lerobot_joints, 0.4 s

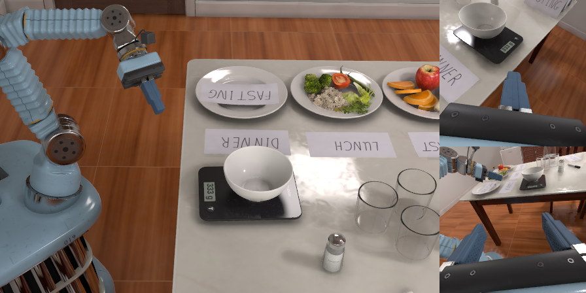R joints -20 -43 -4 124 39 57 121, 257 -123 175, 45 86 -25, 88 -47 -4, 94. L joints 65 -43 28 112 52 64 114, 403 275 139, 80 -18 -57, -23 -97 -2, 0. Torso joints 197. Camera 1253 -410 922, -53 56 -64, 71 70 2
{"right_j1.pos": -19.7, "right_j2.pos": -43.5, "right_j3.pos": -3.7, "right_j4.pos": 124.0, "right_j5.pos": 39.4, "right_j6.pos": 57.3, "right_j7.pos": 120.6, "right_grip.pos": 100, "left_j1.pos": 65.4, "left_j2.pos": -43.3, "left_j3.pos": 27.5, "left_j4.pos": 112.5, "left_j5.pos": 52.0, "left_j6.pos": 63.5, "left_j7.pos": 114.0, "left_grip.pos": 0, "t1.pos": 197.3}

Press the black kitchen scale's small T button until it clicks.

{"right_j1.pos": -19.8, "right_j2.pos": -43.5, "right_j3.pos": -3.8, "right_j4.pos": 124.1, "right_j5.pos": 39.4, "right_j6.pos": 57.4, "right_j7.pos": 120.5, "right_grip.pos": 100, "left_j1.pos": 82.3, "left_j2.pos": -44.0, "left_j3.pos": 51.1, "left_j4.pos": 105.0, "left_j5.pos": 51.3, "left_j6.pos": 57.2, "left_j7.pos": 130.4, "left_grip.pos": 0, "t1.pos": 197.8}
